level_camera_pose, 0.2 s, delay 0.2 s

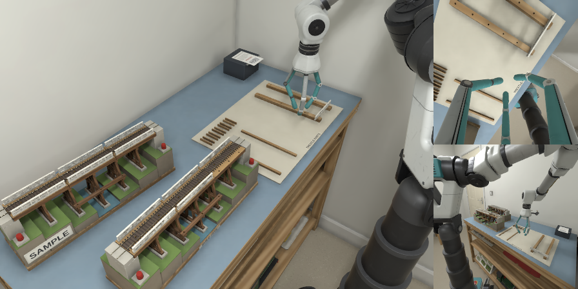R 280 709 1007, 2 100 -2, 80 -2 -61, 34, tips 0 -14 199, 25 14 200, -24 14 200. Base. Camera 817, 0 66 75, 100 0 0
R570677502502600498580498439034t500500500i500500500m500500500 B500500500

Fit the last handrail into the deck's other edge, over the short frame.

R591684521500600499580499440034m501500500
